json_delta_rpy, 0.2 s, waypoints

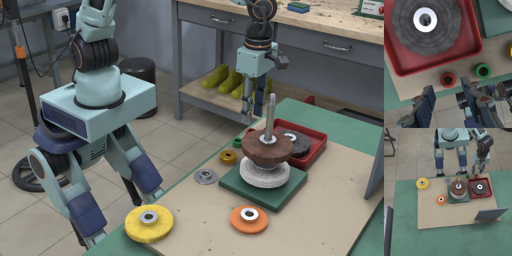R 448 160 84, 0 0 -100, -1 -100 0, 43. Base. Camera 922 -691 630, -53 67 -53, 78 62 0

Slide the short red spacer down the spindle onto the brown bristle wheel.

{"arm": {"position": {"x": 0.1, "y": 0.1, "z": -27.6}, "rotation": {"roll": 0.2, "pitch": -0.5, "yaw": 0.1}}, "base": {"forward": 0.4, "left": 0.6, "turn_left": 0.0}}
